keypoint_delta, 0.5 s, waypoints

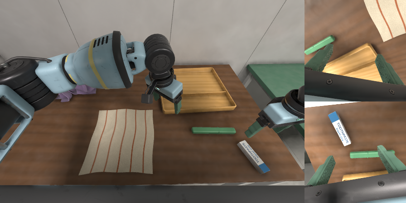R 353 375 193, 0 100 0, -99 0 -16, 89. L 53 371 302, 19 98 7, -71 9 70, 89. Base. Head 0 50. Camera 561, 0 77 64, 100 0 0

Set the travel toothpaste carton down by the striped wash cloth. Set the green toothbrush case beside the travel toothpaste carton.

R522587490488500510514500492 L597596490587486509481495476
